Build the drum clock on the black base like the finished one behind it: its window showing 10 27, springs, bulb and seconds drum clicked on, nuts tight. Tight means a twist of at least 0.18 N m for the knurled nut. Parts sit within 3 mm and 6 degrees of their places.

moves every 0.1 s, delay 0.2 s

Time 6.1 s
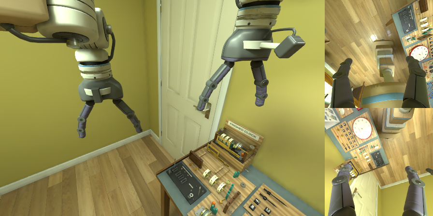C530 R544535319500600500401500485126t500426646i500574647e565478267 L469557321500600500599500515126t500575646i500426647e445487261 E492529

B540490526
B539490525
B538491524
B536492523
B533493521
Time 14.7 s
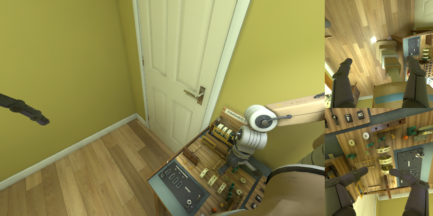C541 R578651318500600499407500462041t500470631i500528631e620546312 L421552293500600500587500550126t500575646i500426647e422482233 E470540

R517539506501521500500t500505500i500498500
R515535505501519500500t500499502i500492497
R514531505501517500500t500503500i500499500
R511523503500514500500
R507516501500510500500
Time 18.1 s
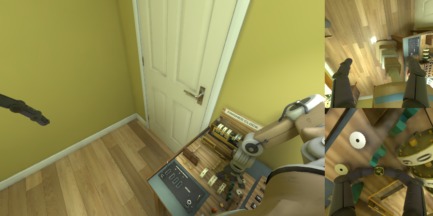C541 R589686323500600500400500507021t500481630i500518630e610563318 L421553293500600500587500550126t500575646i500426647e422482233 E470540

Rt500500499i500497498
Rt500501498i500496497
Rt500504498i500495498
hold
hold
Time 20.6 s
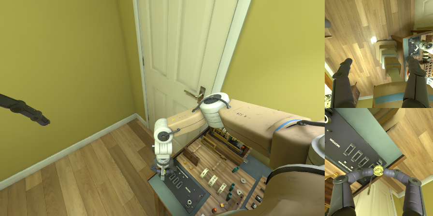C541 R504674325501600500400501508018t500481629i500516630e547573329 L421553293500600500587500550126t500575646i500426647e423482233 E470540

hold
hold
hold
hold
R501499499
R502499499
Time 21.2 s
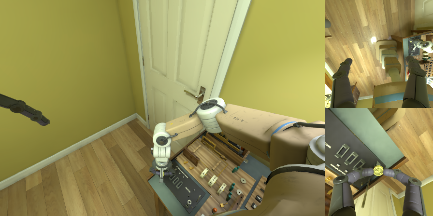C541 R504677325500600500400500508018t500481629i500516630e547574329 L421553293500600500587500550126t500575646i500426647e423482233 E470540

hold
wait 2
R501499498
hold
R502501498
R501503499
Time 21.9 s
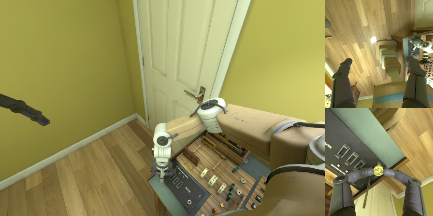C541 R504677325500600501400500508018t500481629i500516630e547574329 L421553293500600500587500550126t500575646i500426647e423482233 E470540

R501504499
R500504499
R500504499
R500503499
hold
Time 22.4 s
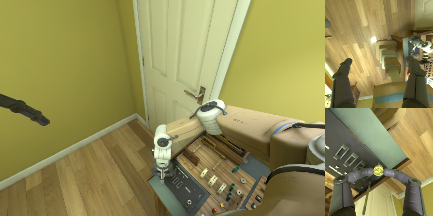C541 R504680325500600500400500508019t500481629i500516630e547576328 L421553293500600500587500550126t500575646i500426647e423482233 E470540

R500498499
hold
hold
Rt500502500i500495498
R501498498
hold
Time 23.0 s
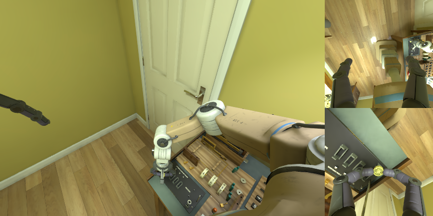C541 R504680325500600501400500508019t500481629i500516630e547576328 L421553293500600500587500550126t500575646i500426647e423482233 E470540

Rt500502500i500497499
Rt500500499i500499500
Rt500498499i500502500
Rt500496500i500504500
Rt500496500i500504500
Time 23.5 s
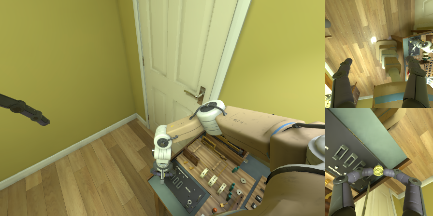C541 R505680325500600501400500508021t500479629i500517630e547576328 L421553293500600500587500550126t500575646i500426647e423482233 E470540

Rt500498500i500504500
Ri500503500
hold
Rt500500501i500502500
R500499499
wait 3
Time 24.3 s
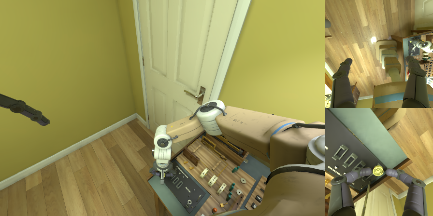C541 R504680325500600500400500508030t500476630i500523630e547576328 L421553293500600500587500550126t500575646i500426647e423482233 E470540

R500488499
R500479499
R501483499
R501493499
hold
hold
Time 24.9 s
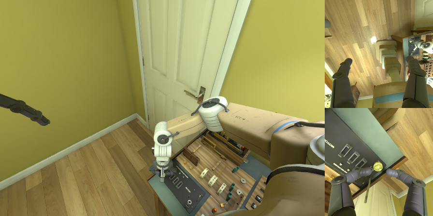C541 R505675325500600501400500508030t500476630i500523630e548573330 L421553293500600500587500550126t500575646i500426647e423482233 E470540

hold
Rt500494506i500506506
Rt500481514i500521515
Rt500461516i500539516
Rt500459509i500543509
Rt500471502i500530502
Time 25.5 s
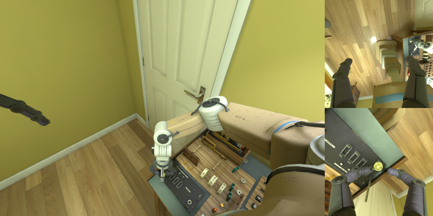C541 R504675325500600501400500508056t500464641i500536641e548573330 L421553293500600500587500550126t500575646i500426647e423482233 E470540

Rt500485499i500515499
hold
Rt500498499
hold
R502498500 B499501500
R503499503 B498504500
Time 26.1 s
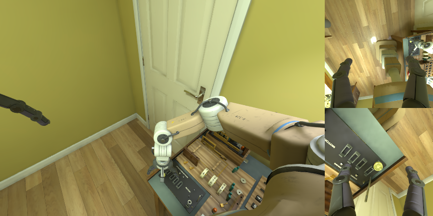C541 R504675325500600500400500508126t500425646i500574647e548573330 L421553293500600500587500550126t500575646i500426647e423482233 E470540

R504499505 B497507500
R506498506 B496509500
R507498509 B495511500
R508498510 B494512500
R508498511 B494513500
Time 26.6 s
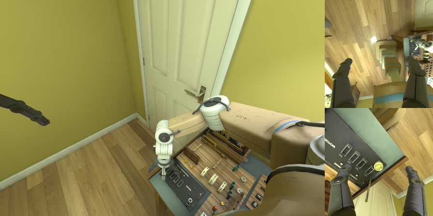C541 R507675329500600500400500508126t500425646i500574647e550572330 L421553292500600500587500550126t500575646i500426647e422482233 E470540

R508498511 B494513500
R508499511 B494512500
R508499509 B495511500
R507499508 B495510500
R505498506 B496508500
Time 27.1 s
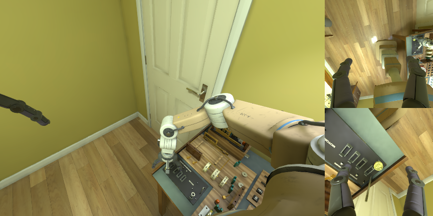C541 R511675335500600500400500508126t500425646i500574647e554571331 L421553293500600500587500550126t500575646i500426647e422482233 E470540

R503498503 B498505501
hold
hold
R501499499
hold
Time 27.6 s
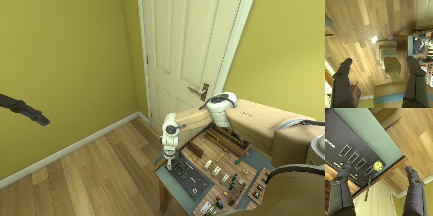C541 R513675337500600500400500508126t500425646i500574647e555571332 L421553293500600500587500550126t500575646i500426647e423482233 E470540

hold
hold
hold
hold
R500496499
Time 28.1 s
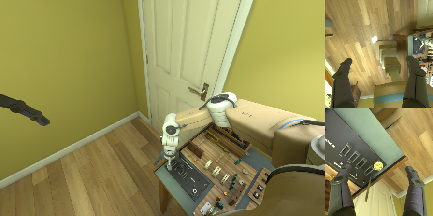C541 R513675337500600500400500508126t500425646i500574647e555571332 L421553293500600500587500550126t500575646i500426647e423482233 E470540

R501493498t500506500i500494500
R503491496500501500500t500513500i500488500
R505491494500502501500t500513500
R507493491499504501500t500510500i500490499
R509495489499505501500t500506500i500489499
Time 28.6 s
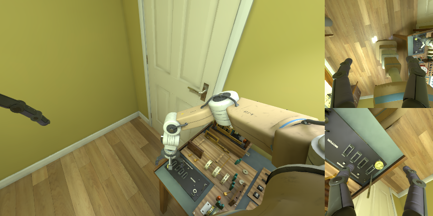C541 R514672336499600500400499509110t500437646i500564647e558569333 L421553293500600500587500550126t500575646i500426647e423482233 E470540

R512495486498506501500t500504500i500489500
R514495484498507502500t500504500i500488500
R515495482498508502500t500506500i500487500
R516496481498508502500t500507500i500488500
R517496480498508502500t500508500i500488500
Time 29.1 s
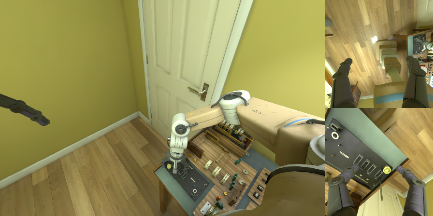C541 R521670328496600498403497523081t500447646i500545646e567569333 L421553293500600500587500550126t500575646i500426647e422482233 E470540

R517495480498509502500t500508500i500488500
R517495480497509501500t500508500i500488500
R518495480497509501500t500508500i500490500
R517495480497508502500t500509500i500495500e519497496
R517495480497508502500t500512500i500497500
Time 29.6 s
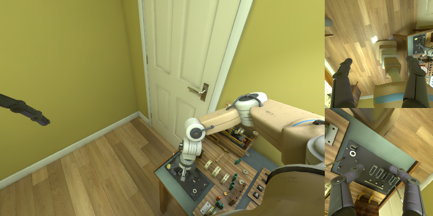C541 R529668319493600494407495537055t500458646i500530647e580570331 L421553293500600500587500550126t500575646i500426647e422482233 E470540

R516495480497508501500t500512500
R516495480497509501500t500506499i500487497
R517496481497509501500t500504500i500499500
R517496480497508502500t500510497i500487496
R517495480497508502500t500501500i500505501
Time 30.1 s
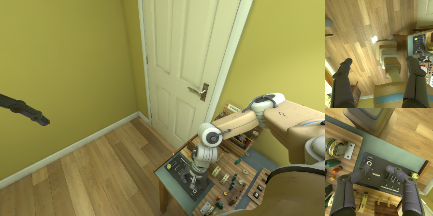C541 R539666308488599490415495553033t500472646i500522646e591569328 L421553293500600500587500550126t500575646i500426647e422482233 E470540

R517495480497509501500
R517495480497509501500
R516495480497508501500i500504501
R516495480497508501500
R516496481497508501500
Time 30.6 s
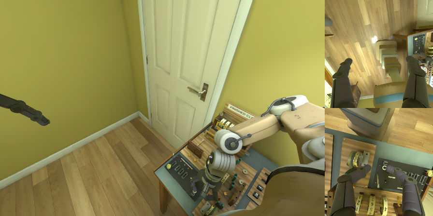C541 R547664298484598487424496565036t500473646i500526646e603566322 L421553293500600500587500550126t500575646i500426647e422482233 E470540

R515496482497507501500
R513496484497507501500
R511497486497506501500
R509498488498504501500
R507500491499503500500
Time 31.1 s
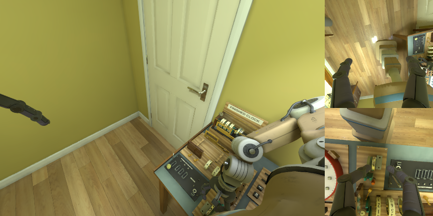C541 R555663290481597485433499575037t500473646i500526647e612563316 L421553293500600500587500550126t500575646i500426647e422482233 E470540

R505503494499503500500
R503505496
R501505497
hold
hold
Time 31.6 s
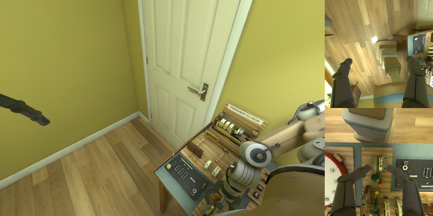C541 R557665287480597483436500577037t500473646i500526647e614563314 L421553293500600500587500550126t500575646i500426647e422482234 E470540

hold
hold
hold
R499499499
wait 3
R500507498
R500515498
R500518498
R500516498e492509503
